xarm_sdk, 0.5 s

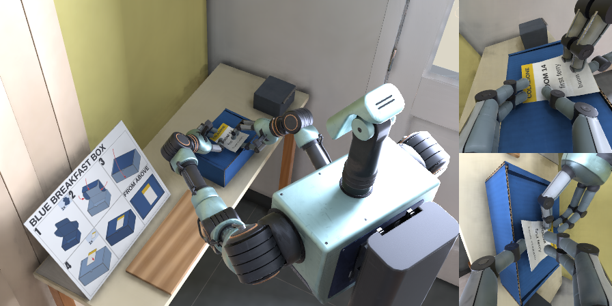R 611 -107 916, 62 42 -66, 62 25 75, 23, tips 0 -20 145, 12 20 146, -12 20 146. L 675 -55 903, 32 -79 -53, -94 -21 -25, 19, tips 0 18 145, 12 -18 147, -12 -20 147. Base. Camera -419 638 2248, 56 -38 -74, -55 -83 1
right.set_servo_cartesian([611.3, -107.0, 916.1, 131.5, -5.7, 118.8])
right.set_gripper_position(158)
right.move_thumb(0.0, -20.4, 145.2)
right.move_index(11.5, 20.1, 146.2)
right.move_middle(-11.5, 20.2, 146.2)
left.set_servo_cartesian([674.7, -55.2, 902.9, -154.9, -54.1, -98.0])
left.set_gripper_position(131)
left.move_thumb(0.0, 17.8, 145.2)
left.move_index(11.5, -17.6, 146.7)
left.move_middle(-11.5, -19.8, 147.3)
base.move(0.0, 0.0, 0.0)

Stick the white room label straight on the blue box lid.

right.set_servo_cartesian([615.1, -106.0, 910.8, 131.6, -5.7, 116.9])
right.set_gripper_position(120)
right.move_thumb(0.0, -21.0, 144.9)
right.move_index(11.5, 12.7, 146.6)
right.move_middle(-11.5, 12.7, 146.7)
left.set_servo_cartesian([673.8, -53.8, 895.8, -155.4, -53.5, -97.5])
left.set_gripper_position(143)
left.move_thumb(0.0, 20.4, 145.8)
left.move_index(11.5, -17.5, 146.8)
left.move_middle(-11.5, -16.8, 146.2)
base.move(-0.1, 0.0, 0.0)
